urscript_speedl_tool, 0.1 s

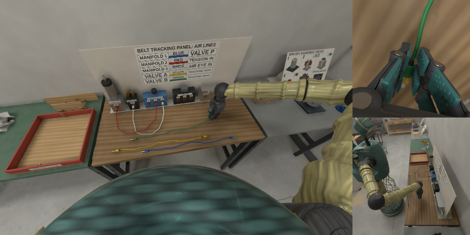R 251 718 553, 0 100 1, -44 -1 90, 13. Base. Head -3 53. Camera 781, 0 80 60, 100 0 0

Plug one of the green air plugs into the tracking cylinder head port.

speedl(in_tool([-0.041, 0.084, -0.062, 0.04, -0.04, -0.98]), a=5)
rq_move(255)
set_base([0.000, 0.000, 0.00])
set_head([0.00, 0.00])
